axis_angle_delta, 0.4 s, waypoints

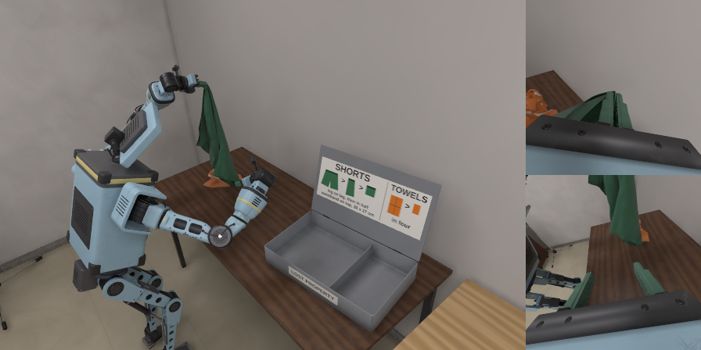R 529 -314 334, 8 87 -48, 100 -9 1, 70. L 619 46 712, 93 13 -34, 28 -84 46, 4. Base. Camera -305 -1513 1267, 53 66 -53, 74 -66 -9

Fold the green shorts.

right position: 0.0 -0.1 0.0
left position: 0.0 -0.1 0.1; rotation: -0.93 -0.14 0.33 30.0; gripper: 0.6
